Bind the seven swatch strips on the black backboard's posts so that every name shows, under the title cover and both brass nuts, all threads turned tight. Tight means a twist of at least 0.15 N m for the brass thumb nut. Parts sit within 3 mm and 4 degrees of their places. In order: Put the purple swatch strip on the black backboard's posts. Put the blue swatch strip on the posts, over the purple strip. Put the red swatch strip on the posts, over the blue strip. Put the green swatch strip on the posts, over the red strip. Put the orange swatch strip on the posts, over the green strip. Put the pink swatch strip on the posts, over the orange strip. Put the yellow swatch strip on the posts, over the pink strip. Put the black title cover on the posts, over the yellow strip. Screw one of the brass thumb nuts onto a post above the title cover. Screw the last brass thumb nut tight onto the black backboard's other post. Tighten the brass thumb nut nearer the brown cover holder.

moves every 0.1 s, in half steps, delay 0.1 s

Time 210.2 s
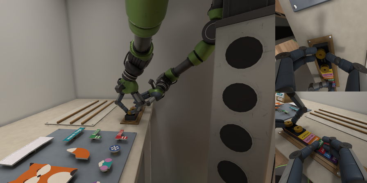C510 R504544425415542468459483589006t500487646i512511647m488511646e595462418 L496545390506600497408507539020t500519629i512483630m488481631e512452306

L500498500500406503500i500499500m500505500
L500498503500446503500t500497499i500502499m500502499
Lt500492496i500506497m500506497
Lt500487492i500510495m500509494
Lt500488492i500511494m500510494
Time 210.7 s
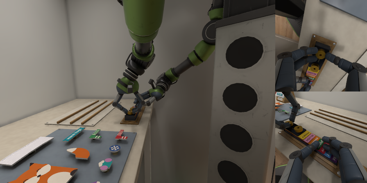C510 R504544425415542468459483589007t500487646i512511647m488511647e595462418 L496545390505600501401505490016t500517628i512484631m488484631e509454312

L500500503500502497500t500489494i500512494m500512494
L500502503500516497500t500493498
L500502503500530497500m500513493
L500502503500544500500
L500502503500550500500i500513493
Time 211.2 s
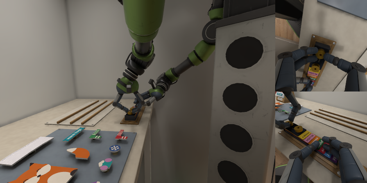C510 R504544425415542468459483589007t500487646i512511647m488511647e595462418 L496545390505600500400505498013t500514626i512484631m488484632e509454312

Rm500497499 L500502503501552499500
L500502503501552499500
L500502503501546499500
L500502503501538499500
L500502503501530499500
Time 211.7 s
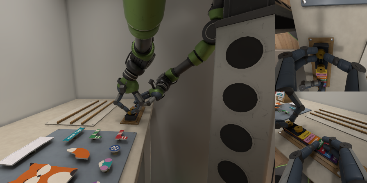C510 R504544425415542468459483589007t500487646i512511647m488512647e595462418 L496545390505600499404505529013t500514626i512484631m488484632e509452308

L500504503499522499500t500494499i500513492m500513492
L500504503499516499500
L500504503499512499500
Rm500496499 L500504503501512499500
hold
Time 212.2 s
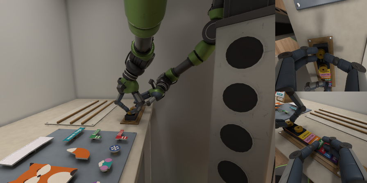C510 R504544425415542468459483589007t500487646i512511647m488512647e595462418 L496545390504600498408505540013t500514626i512484631m488484632e510452306

L500504503500508497500
hold
hold
Lt500495500i500514491m500513491
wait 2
L500500500500500500500
hold
